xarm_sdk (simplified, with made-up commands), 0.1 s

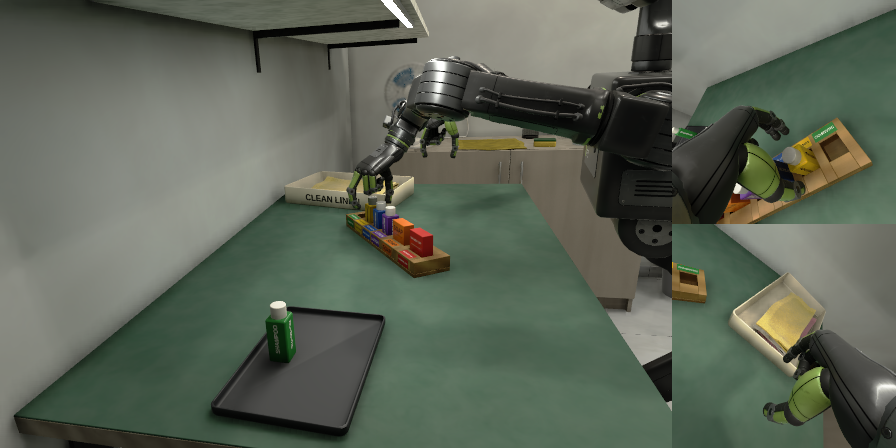R 443 -286 148, 1 0 -100, 100 1 1, 41, tips 15 8 124, 15 85 125, 6 44 75, -10 40 66, -21 39 59. L 552 4 84, 1 -2 -100, -75 -66 0, 67, tips 15 -6 124, 24 -87 126, 7 -87 125, -10 -40 65, -21 -40 59. Base. Camera 237 1017 382, 36 -88 -32, -93 -36 -5
right.set_servo_cartesian([442.6, -286.4, 147.8, 179.5, 0.0, 90.4])
right.set_gripper_position(366)
right.move_thumb(15.0, 8.1, 124.5)
right.move_index(14.9, 85.4, 125.3)
right.move_middle(6.0, 43.5, 74.5)
right.move_ring(-9.9, 40.1, 65.9)
right.move_little(-21.4, 38.7, 59.2)
left.set_servo_cartesian([552.0, 4.3, 84.3, -180.0, -1.2, -48.8])
left.set_gripper_position(590)
left.move_thumb(14.7, -5.7, 124.4)
left.move_index(24.3, -87.1, 125.9)
left.move_middle(6.7, -87.5, 125.3)
left.move_ring(-9.8, -40.4, 65.3)
left.move_little(-21.2, -39.7, 59.2)
base.move(0.0, 0.0, 0.0)

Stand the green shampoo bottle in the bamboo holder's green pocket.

right.set_servo_cartesian([442.5, -286.2, 148.1, 179.5, 0.0, 90.4])
right.set_gripper_position(363)
right.move_thumb(14.9, 8.2, 124.5)
right.move_index(15.0, 85.1, 125.2)
right.move_middle(5.7, 43.5, 74.0)
right.move_ring(-9.9, 40.1, 65.5)
right.move_little(-21.1, 38.8, 59.2)
left.set_servo_cartesian([550.8, 34.8, 113.3, -180.0, -1.1, -50.8])
left.set_gripper_position(591)
left.move_thumb(14.7, -5.8, 124.4)
left.move_index(24.3, -87.3, 125.9)
left.move_middle(6.7, -87.7, 125.3)
left.move_ring(-9.9, -40.4, 66.1)
left.move_little(-21.6, -38.7, 59.8)
base.move(0.1, -0.2, 0.0)
